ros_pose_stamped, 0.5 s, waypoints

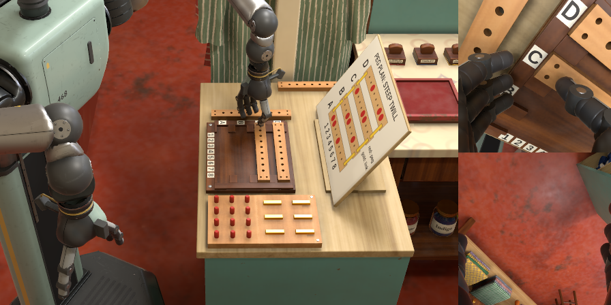R 420 -381 282, 0 0 -100, 0 100 0, 126, tips 0 -75 145, 23 74 147, 0 74 147, -23 74 147. L 405 430 37, -2 0 -100, 86 -51 -2, 39, tips 0 29 145, 23 -28 147, 0 -28 146, -23 -28 147. Base. Camera 1007 -999 1300, -32 67 -67, 90 44 1
right_pose: {position: {x: 0.4204, y: -0.3815, z: 0.2822}, orientation: {x: 0.000, y: -1.000, z: -0.001, w: 0.002}}
right_gripper: {position: 0.1261}
right_thumb: {thumb_x: 0.0000, thumb_y: -0.0754, thumb_z: 0.1451}
right_index: {index_x: 0.0230, index_y: 0.0737, index_z: 0.1467}
right_middle: {middle_x: 0.0000, middle_y: 0.0737, middle_z: 0.1467}
right_ring: {ring_x: -0.0230, ring_y: 0.0737, ring_z: 0.1467}
left_pose: {position: {x: 0.4047, y: 0.4300, z: 0.0369}, orientation: {x: -0.869, y: -0.495, z: 0.009, w: 0.006}}
left_gripper: {position: 0.0394}
left_thumb: {thumb_x: 0.0000, thumb_y: 0.0291, thumb_z: 0.1450}
left_index: {index_x: 0.0230, index_y: -0.0278, index_z: 0.1468}
left_middle: {middle_x: 0.0000, middle_y: -0.0280, middle_z: 0.1465}
left_ring: {ring_x: -0.0230, ring_y: -0.0275, ring_z: 0.1469}
base: {forward: 0.0000, left: 0.0000, turn_left: 0.000}

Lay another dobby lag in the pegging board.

right_pose: {position: {x: 0.4210, y: -0.3813, z: 0.2821}, orientation: {x: 0.000, y: -1.000, z: -0.001, w: 0.002}}
right_thumb: {thumb_x: 0.0000, thumb_y: -0.0753, thumb_z: 0.1451}
right_index: {index_x: 0.0230, index_y: 0.0736, index_z: 0.1468}
right_middle: {middle_x: 0.0000, middle_y: 0.0736, middle_z: 0.1468}
right_ring: {ring_x: -0.0230, ring_y: 0.0736, ring_z: 0.1468}
left_pose: {position: {x: 0.3690, y: 0.4849, z: 0.0296}, orientation: {x: -0.971, y: -0.237, z: 0.005, w: 0.001}}
left_gripper: {position: 0.0396}
left_thumb: {thumb_x: 0.0000, thumb_y: 0.0287, thumb_z: 0.1451}
left_index: {index_x: 0.0230, index_y: -0.0280, index_z: 0.1468}
left_middle: {middle_x: 0.0000, middle_y: -0.0281, middle_z: 0.1464}
left_ring: {ring_x: -0.0230, ring_y: -0.0270, ring_z: 0.1468}
